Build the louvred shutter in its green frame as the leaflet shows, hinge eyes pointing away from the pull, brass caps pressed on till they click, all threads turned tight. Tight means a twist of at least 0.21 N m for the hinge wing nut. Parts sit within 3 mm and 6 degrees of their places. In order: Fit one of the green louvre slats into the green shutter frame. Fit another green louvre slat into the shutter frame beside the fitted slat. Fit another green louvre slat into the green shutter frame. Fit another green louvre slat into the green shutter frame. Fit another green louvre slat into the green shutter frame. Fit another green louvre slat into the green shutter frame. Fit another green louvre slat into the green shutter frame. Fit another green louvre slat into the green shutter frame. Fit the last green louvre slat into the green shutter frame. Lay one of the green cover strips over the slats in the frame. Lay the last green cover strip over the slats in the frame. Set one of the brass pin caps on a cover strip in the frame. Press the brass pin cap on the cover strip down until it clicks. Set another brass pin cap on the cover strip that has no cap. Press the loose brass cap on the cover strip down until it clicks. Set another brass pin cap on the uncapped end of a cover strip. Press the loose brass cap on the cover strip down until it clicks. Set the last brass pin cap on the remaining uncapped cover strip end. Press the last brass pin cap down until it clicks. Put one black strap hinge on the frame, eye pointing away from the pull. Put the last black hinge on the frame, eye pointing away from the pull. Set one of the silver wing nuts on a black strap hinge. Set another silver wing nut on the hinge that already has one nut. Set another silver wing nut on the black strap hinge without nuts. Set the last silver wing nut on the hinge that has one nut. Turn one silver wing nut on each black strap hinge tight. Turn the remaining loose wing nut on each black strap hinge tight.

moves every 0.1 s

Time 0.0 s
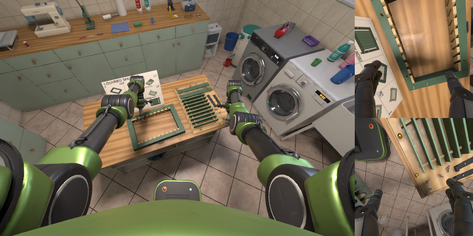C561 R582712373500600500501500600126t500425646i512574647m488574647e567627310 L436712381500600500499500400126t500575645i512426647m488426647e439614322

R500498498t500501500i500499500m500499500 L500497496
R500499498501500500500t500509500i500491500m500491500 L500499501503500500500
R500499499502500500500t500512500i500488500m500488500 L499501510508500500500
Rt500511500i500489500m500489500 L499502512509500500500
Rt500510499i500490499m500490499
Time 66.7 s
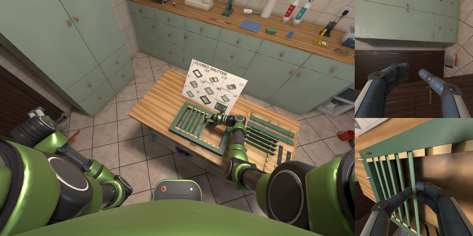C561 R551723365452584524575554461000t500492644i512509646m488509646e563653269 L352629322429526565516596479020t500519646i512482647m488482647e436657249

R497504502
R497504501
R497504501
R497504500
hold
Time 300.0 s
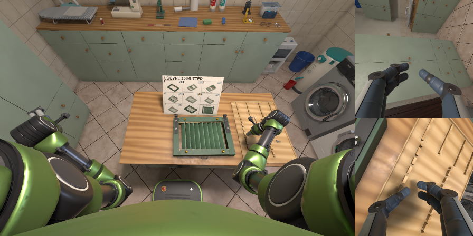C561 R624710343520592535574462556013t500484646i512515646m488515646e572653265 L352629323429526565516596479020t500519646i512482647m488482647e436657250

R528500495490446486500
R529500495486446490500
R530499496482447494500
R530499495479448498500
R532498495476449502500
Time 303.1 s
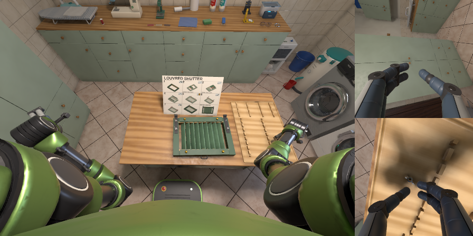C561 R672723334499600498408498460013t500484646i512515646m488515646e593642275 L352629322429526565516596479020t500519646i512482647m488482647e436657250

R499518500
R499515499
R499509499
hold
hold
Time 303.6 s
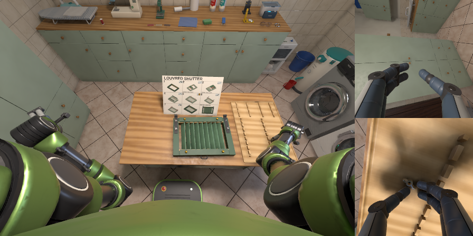C561 R672729334499600498408499460013t500484646i512515646m488515646e594641277 L352629322429526565516596479020t500519646i512482647m488482647e436657250

Rt500505500i500496500m500497500
Ri500495500m500496500
Rt500505500
Rt500506500i500495500m500496500
Rt500505500i500495500m500496500
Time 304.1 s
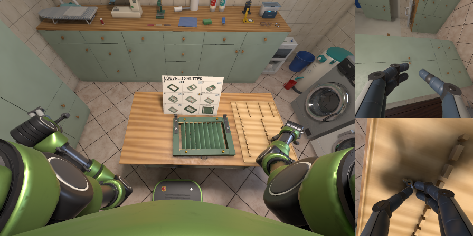C561 R672729334499600498408499460002t500491646i512509647m488510646e594641277 L352629322429526565516596479020t500519646i512482647m488482647e436657250

Rt500505500i500495500m500496500
R500497499i500495500m500496500
R500489499t500501500i500499500m500496501
R500478499t500504498i500497498m500499499
R499461499500501500500t500507496i500495497m500498498
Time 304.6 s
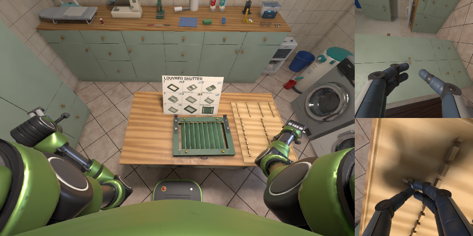C561 R672726334499600498408499460000t500493646i512507647m488506647e593642276 L352629322429526565516596479020t500519646i512482647m488482647e436657249

R495449501500505500500t500509495i500492496m500496497
R481456506499520501500t500508496m500497498
R466472512499538501500m500497499
R455488517498550501500
R452495519498556500500
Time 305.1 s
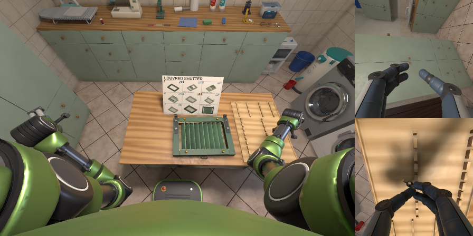C561 R662711338497600498400497495000t500496644i512507647m488505645e587645277 L352629323429526565516596479020t500519646i512482647m488482647e436657250

R452497519498557501500t500506498
R451499518499558501500
R451499518499557501500
R451499517500557502500
R450499517503556502500
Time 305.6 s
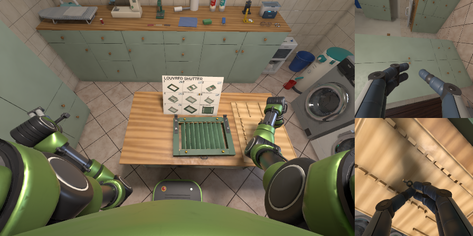C561 R639710347495600502438495578000t500496645i512507647m488505645e584640287 L352629322429526565516596479020t500519646i512482647m488482647e436657249

R450500517509555502500
R450500516518552501500
R451500513525549499500
R453500512525549501500
R455500512522551505500
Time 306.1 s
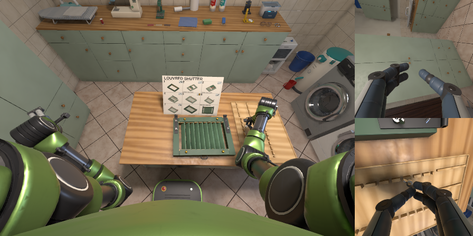C561 R621710353505596528501472596000t500496645i512507647m488505645e575647279 L352629322429526565516596479020t500519646i512482647m488482647e436657249

R457500514515553510500
R457500516508554514500
R457500517500554518500
R456500518494552520500
R457499518489548520500i500491496
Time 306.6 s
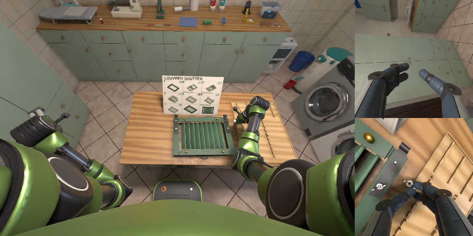C561 R600711361513595527578474557000t500496645i512507647m488505645e570649277 L352629322429526565516596479020t500519646i512482647m488482647e436657249

R460500516487541518500
R471504512489529513500
R482509507493517508500
R492509503497508504500
R497505500499503502500
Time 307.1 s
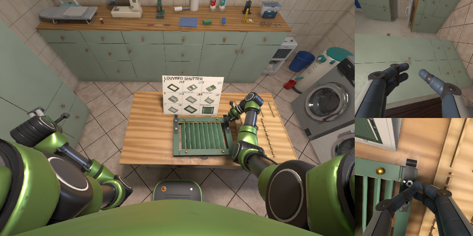C561 R591713365505599511596492528000t500496645i512507646m488505645e571645285 L352629322429526565516596479020t500519646i512482647m488482647e436657249

hold
hold
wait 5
R500499499500500501500
R500500499501500502500
R500500499502500503500
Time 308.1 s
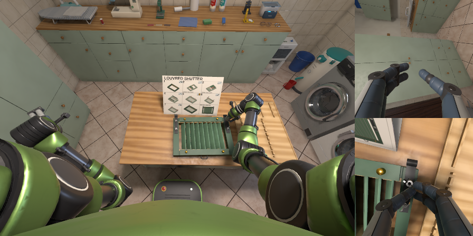C561 R590713365504599511596493528000t500496645i512507646m488505645e572645285 L352629322429526565516596479020t500519646i512482647m488482647e436657249

R500500499502500503500
R500501499502500503500
R500504499
R500506499
R499506499
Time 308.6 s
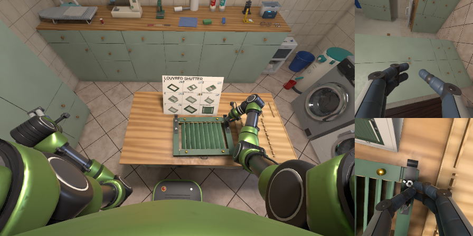C561 R590715365500599513596496528000t500496645i512507646m488505645e572645285 L352629322429526565516596479020t500519646i512482647m488482647e436657249

R499506499
R500506499
R500506499
R500505499
R500503499
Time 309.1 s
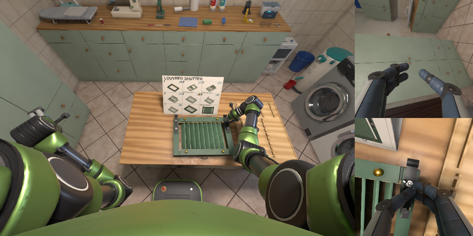C561 R590718365500599513596496528000t500496645i512507646m488505645e573645285 L352629322429526565516596479020t500519646i512482647m488482647e436657249

hold
hold
R497500498500523500500
R494500496500547500500
R490500496500564500500
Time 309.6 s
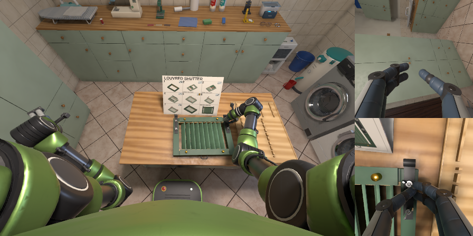C561 R590718365504599513600496506000t500496645i512507646m488505645e571648281 L352629322429526565516596479020t500519646i512482647m488482647e436657249

R489500497500569500500
R488500499501570501500
R489500501501570501500
R490500503502567500500
R491500505502563500500
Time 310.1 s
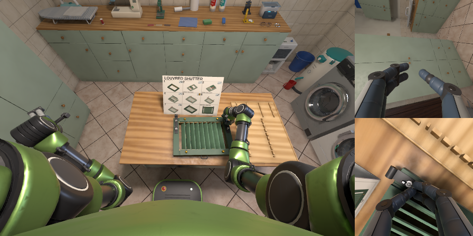C561 R586718365513599503556495417000t500496645i512507646m488505645e562654267 L352629323429526565516596479020t500519646i512482647m488482647e436657250

R493500505502547500500
R496500503502526500500
R498500501501510500500
hold
hold
